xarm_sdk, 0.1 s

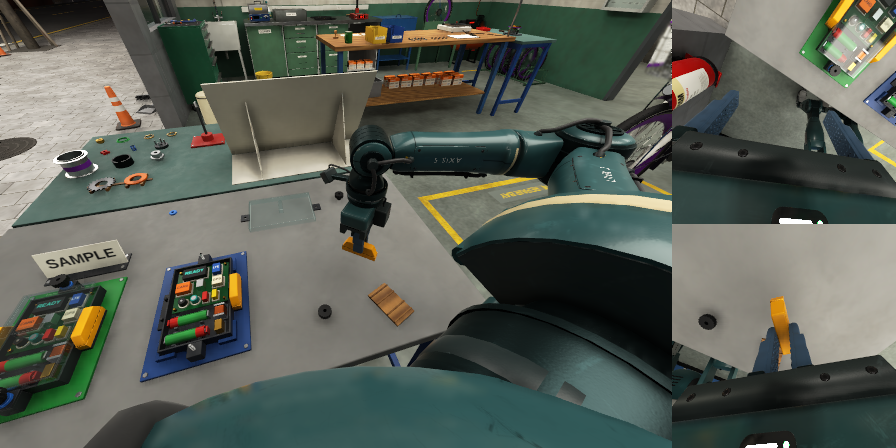R 343 -297 90, 0 0 -100, 46 -89 0, 15. L 421 416 237, 0 0 -100, 0 -100 0, 110. Base. Head -37 44. Camera 95 -49 480, 58 -43 -69, -60 -80 0
right.set_servo_cartesian([342.6, -297.5, 90.0, 179.9, -0.1, 27.2])
right.set_gripper_position(113)
left.set_servo_cartesian([421.4, 416.1, 237.3, -180.0, 0.0, 0.0])
left.set_gripper_position(850)
base.move(0.0, 0.0, 0.0)
head.move(-36.7, 44.0)

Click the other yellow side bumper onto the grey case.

right.set_servo_cartesian([365.2, -237.0, 90.0, 179.9, -0.1, 19.2])
right.set_gripper_position(0)
left.set_servo_cartesian([421.3, 416.2, 237.3, -180.0, 0.0, 0.0])
